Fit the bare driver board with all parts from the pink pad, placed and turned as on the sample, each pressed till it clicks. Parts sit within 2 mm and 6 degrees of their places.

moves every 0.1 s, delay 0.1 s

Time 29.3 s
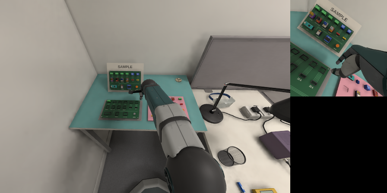C549 R493634362482598500504500600010t515530624i515564626m507544575e518559249 E583549

B517500500
hold
hold
hold
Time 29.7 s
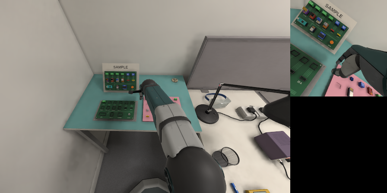C549 R493634362483598500504500600010t515530624i515564626m507544575e521559249 E583549

hold
R515500486500500498500t500499500i500501500
R530500473500499496500
R539498466501500496500
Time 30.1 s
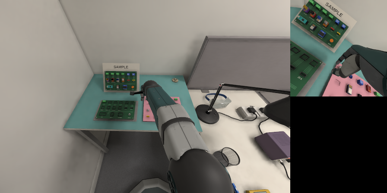C549 R497634358484599500504500600010t515529624i515565626m507544575e522557247 E583549

R539499467500500496500
R538500468499500495500
R538500468499500495500
R539500467499500495500
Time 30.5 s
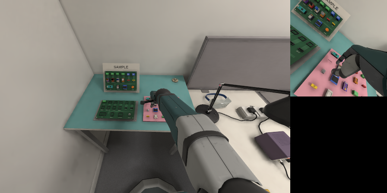C549 R513634344490600501503499600011t515529624i515565626m507544575e528547236 E583549

R539501468499501495500
R536506470499501496500
R531511475499500496500
R519513485
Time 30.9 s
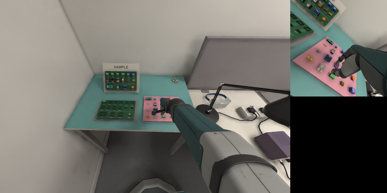C549 R528636331496600501504500600011t515529624i515565626m507544575e532540226 E583549

R508511495
R503508500
R502504500500500500500
hold
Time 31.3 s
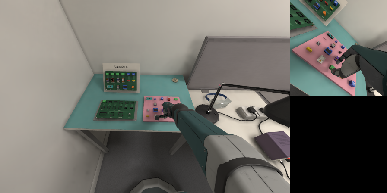C549 R531640329498600500504500600011t515529624i515565626m507544575e533540225 E583549

hold
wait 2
R498508500
R497515500
R498513501
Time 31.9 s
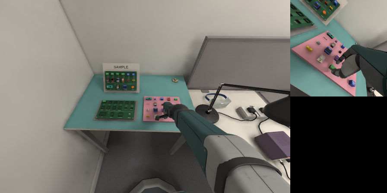C549 R531641329498600500504500600011t515529624i515565626m507544575e533540226 E583549

R499506500
hold
hold
R500502500i500500499
